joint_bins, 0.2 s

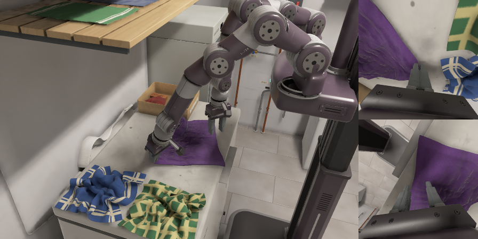R joints -44 72 -5 107 -1 6 89, 329 70 97, -1 -1 -100, 69 72 -1, 40. L joints 18 59 60 35 52 17 -86, 525 283 46, 32 -14 -94, 34 94 -2, 4. Torso joints 934. Base. Camera 138 1098 812, 28 -79 -54, -94 -34 2

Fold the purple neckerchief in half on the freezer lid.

122 132 126 118 130 136 144 109 128 134 121 125 124 130 127 16 128 128 128 128
